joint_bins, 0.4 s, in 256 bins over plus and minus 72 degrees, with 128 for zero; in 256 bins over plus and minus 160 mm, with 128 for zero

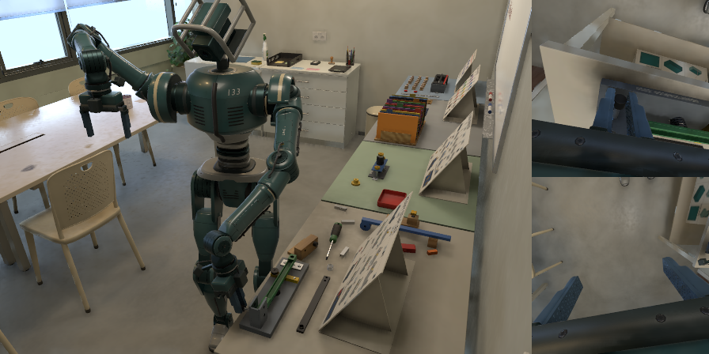R joints -20 138 36 107 -45 84 -142, 390 -253 483, 0 0 -100, 0 100 0, 110. L joints 70 9 -100 41 -109 73 -64, 589 168 56, 6 25 -97, -97 23 0, 16. Torso joints 492. Base. Camera 1439 435 925, -87 -18 -46, -19 98 -3

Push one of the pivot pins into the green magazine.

128 128 128 128 128 128 128 255 128 129 128 128 128 128 127 21 128 128 128 128
